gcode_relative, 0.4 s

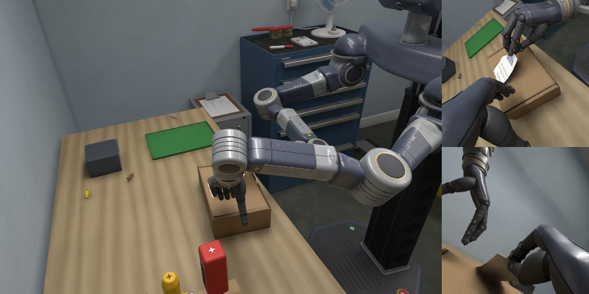R 552 54 936, 88 -2 -47, 47 -1 88, 0, tips 15 42 123, 21 50 125, 6 52 125, -12 42 119, -28 49 110. L 605 203 933, -9 15 -98, -2 99 16, 96, tips 15 12 123, 21 -105 124, 4 -107 125, -13 -107 122, -28 -102 104. Base. Camera 744 760 1480, -16 -83 -54, -97 22 -6

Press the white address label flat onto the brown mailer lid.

T1 G91 G1 X-10.9 Y-0.1 Z-24.7
T2 G91 G1 X2.6 Y-72.5 Z-13.9 A0.1 B0.1 C0.5 S96.0
